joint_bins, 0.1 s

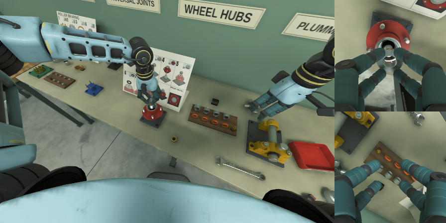R joints 98 80 -77 126 -76 104 114, 362 -297 257, 1 2 -100, -42 91 2, 27, tips 18 -22 131, 19 22 131, -19 22 131, -19 -22 131. L joints 118 33 -121 105 -69 70 -33, 453 116 165, 0 -2 -100, -8 -100 2, 11, tips 20 13 131, 19 -15 132, -19 -14 132, -19 13 131. Torso joints 734. Base. Head 6 57. Camera 123 5 572, 55 5 -84, 10 -100 0

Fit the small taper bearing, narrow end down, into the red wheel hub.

128 128 128 128 128 128 128 62 128 128 128 128 128 128 128 128 128 128 128 128 128 128 128 128 128 128 128 0 128 128 128 128 128 128 128 128 128 128 128 128 128 128 128 128 128 128
